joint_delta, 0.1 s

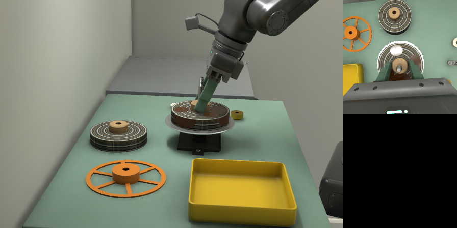R joints -43 15 113 -15 33 -147, 421 208 95, 35 14 -92, 37 -93 0, 46. Torso joints 317. Camera 45 1160 441, 40 -85 -34, -90 -43 2

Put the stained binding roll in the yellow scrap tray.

R499501500499500501484
